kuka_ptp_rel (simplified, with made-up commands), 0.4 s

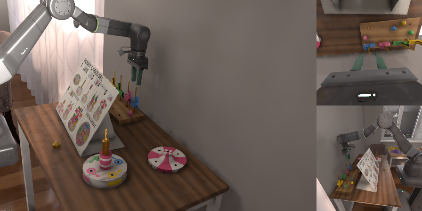R joints -6 56 46 0 78 5, 736 3 996, 0 0 -100, -1 100 0, 36. Torso joints 478. Base. Camera 10 -1172 1570, 53 72 -45, 83 -55 10

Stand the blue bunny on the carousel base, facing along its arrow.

PTP_REL {A1 -0.02, A2 0.43, A3 -0.03, A4 0.00, A5 -0.16, A6 -0.17}
